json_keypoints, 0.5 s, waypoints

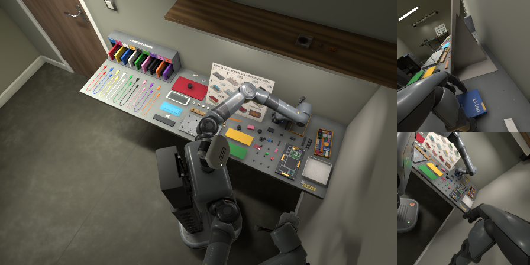R 276 -317 1179, -4 -24 -97, 65 73 -21, 96, tips 17 -13 122, 29 106 123, 6 107 125, -18 107 121. L 566 358 826, 8 19 -98, 94 -34 1, 39, tips 17 -8 124, 27 -83 125, 6 -44 74, -13 -40 66. Base. Camera 14 -427 2304, 2 48 -88, 98 -20 -8
{"right": {"points": [281.0, -288.4, 1295.8, 238.2, -359.4, 1191.4, 314.2, -275.1, 1167.4], "thumb": [16.9, -12.7, 121.9], "index": [29.1, 106.0, 123.5], "middle": [5.6, 107.0, 124.6], "ring": [-18.0, 106.8, 121.1]}, "left": {"points": [556.7, 334.5, 943.2, 593.8, 347.9, 826.1, 537.9, 367.9, 825.7], "thumb": [17.0, -7.5, 123.9], "index": [26.8, -83.1, 125.1], "middle": [5.6, -43.7, 74.1], "ring": [-13.1, -40.1, 66.1]}, "base": [0.0, 0.0, 0.000]}

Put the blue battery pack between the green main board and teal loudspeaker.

{"right": {"points": [280.9, -288.3, 1295.8, 238.2, -359.3, 1191.4, 314.1, -275.0, 1167.4], "thumb": [16.8, -12.7, 121.9], "index": [29.1, 105.9, 123.5]}, "left": {"points": [556.3, 334.2, 937.5, 596.0, 346.6, 820.3, 535.0, 368.5, 819.9], "thumb": [17.0, -4.6, 123.9], "index": [27.8, -88.1, 125.1], "middle": [5.6, -43.7, 75.1], "ring": [-13.1, -40.0, 67.1]}}
